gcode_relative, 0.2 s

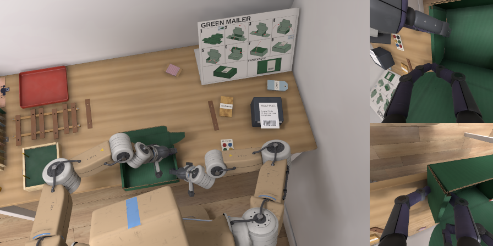R 324 -109 30, 37 33 -87, 3 93 36, 6, tips 0 -9 145, 0 14 146. L 380 -94 103, 18 -49 -85, 2 87 -49, 0, tips 0 6 146, 0 -6 147. Base. Camera 9 -77 1438, 34 -7 -94, -18 -98 0

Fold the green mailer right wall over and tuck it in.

T1 G91 G1 X0.0 Y0.4 Z0.1 A0.0 B0.0 C0.0 S0.0
T2 G91 G1 X0.0 Y0.4 Z0.1
T2 M100 (thumb) 0.0 3.0 1.1
T2 M100 (index) 0.0 -3.5 1.6
